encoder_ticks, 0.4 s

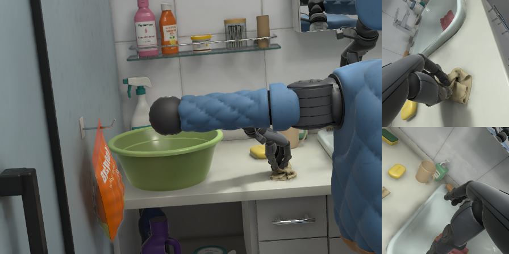R joints 120 15 -80 111 -103 101 -86, 463 10 255, 0 0 -100, 100 0 0, 96, tips 17 -13 122, 29 106 123, 6 107 125, -18 107 121. L joints 94 77 -98 128 80 -38 -23, 463 250 34, 28 5 -96, -33 94 -5, 0, tips 20 -50 122, 25 -66 124, 6 -52 127, -13 -54 121. Torso joints 265. Camera -1225 650 567, 97 -10 -22, -12 -99 -8
3418,2213,1136,3312,880,3195,1070,96,17,-13,122,29,106,123,6,107,125,-18,107,121,3123,2919,934,3505,2958,1613,1783,0,20,-50,122,25,-66,124,6,-52,127,-13,-54,121,265

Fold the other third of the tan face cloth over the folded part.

3418,2213,1136,3312,880,3195,1070,96,17,-13,122,29,106,124,6,107,125,-18,107,121,3118,2905,934,3504,2941,1615,1803,21,16,-27,124,25,-65,124,6,-67,125,-14,-64,121,265
